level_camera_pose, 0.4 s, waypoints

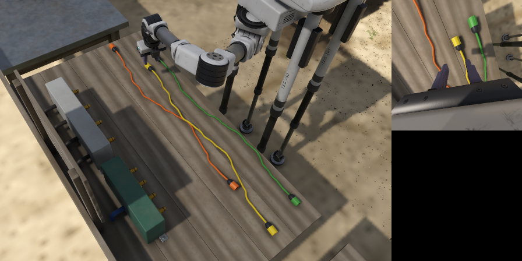R -127 1025 1082, -9 98 20, 89 -1 46, 40. Base. Camera 1133, 5 82 58, 100 -6 0
R468756521491598520589499546040 B500500500

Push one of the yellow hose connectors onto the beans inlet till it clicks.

R466771532484596520576499565040
